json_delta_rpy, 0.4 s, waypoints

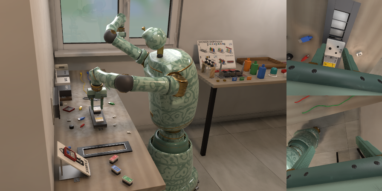R 254 -570 296, 0 0 -100, 0 -100 0, 110. L 521 13 67, 1 0 -100, -100 1 -1, 44. Base. Camera 714 1463 789, -29 -87 -40, -95 29 5

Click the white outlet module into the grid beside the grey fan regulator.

{"right": {"position": {"x": -0.1, "y": 0.1, "z": 0.1}}, "left": {"position": {"x": 0.0, "y": 0.3, "z": -13.5}, "rotation": {"roll": 0.0, "pitch": 0.0, "yaw": 0.5}, "grip": 0.33}}
